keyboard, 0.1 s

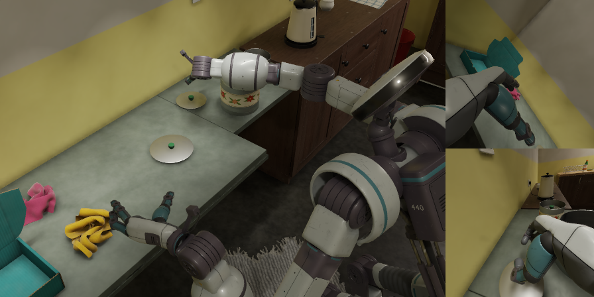R -120 1096 1792, -46 80 39, 63 -2 78, 24, tips 24 27 134, 25 89 135, 9 54 93. L -206 892 847, -21 20 96, 97 -6 22, 119, tips 21 13 152, 30 -130 154, 6 -130 154. Base. Camera 1205, 0 64 77, 100 0 0

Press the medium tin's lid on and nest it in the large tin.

R> a6 f15 s4 e1 x1
